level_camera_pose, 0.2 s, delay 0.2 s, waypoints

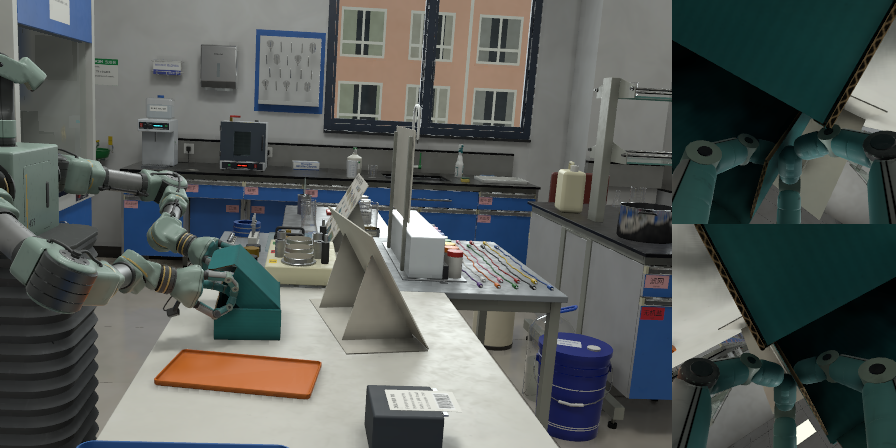R -203 437 1478, 88 29 38, 3 -83 56, 4, tips 0 -9 132, 13 10 134, -4 3 132. L -217 429 1690, 91 30 -28, -10 82 56, 7, tips 0 18 131, 5 -11 136, -2 5 129. Base. Camera 1389, 1 17 98, 100 -5 0
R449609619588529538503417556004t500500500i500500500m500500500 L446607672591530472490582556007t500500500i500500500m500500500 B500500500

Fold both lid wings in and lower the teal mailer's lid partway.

R449609619588529538503417556000t500501499i497495497m503500498 L446607672591529472490583555019t500498502i510503494m484484504
